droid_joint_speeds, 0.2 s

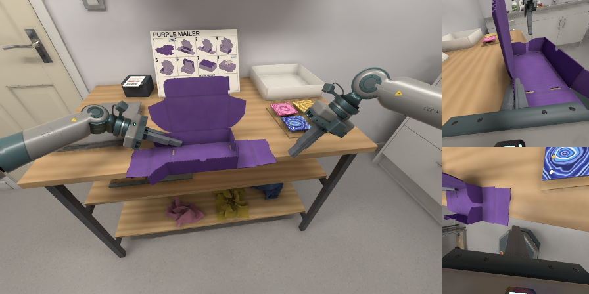R joints 83 71 -77 112 -69 74 -136, 532 -312 41, 5 50 -87, -8 -86 -50, 0. L joints 77 42 -85 86 -41 50 -73, 664 58 19, -2 -89 -45, -100 3 -1, 3. Torso joints 530. Base. Camera 136 -14 461, 73 -11 -67, -16 -99 0

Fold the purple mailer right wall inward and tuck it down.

[0.00, 0.00, 0.00, 0.00, 0.00, 0.00, 0.00, 1.00, 0.00, 0.00, 0.00, 0.00, 0.00, 0.00, 0.00, 1.00, 0.000, 0.000, 0.000, 0.00]
